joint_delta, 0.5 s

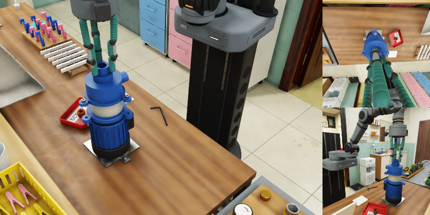R joints -24 22 30 64 -32 103 -65, 615 77 282, 1 1 -100, 56 -83 0, 33. Torso joints 751. Base. Camera 1048 639 732, -58 -50 -64, -66 75 1

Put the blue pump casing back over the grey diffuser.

R490513498527515465512492 B500500500
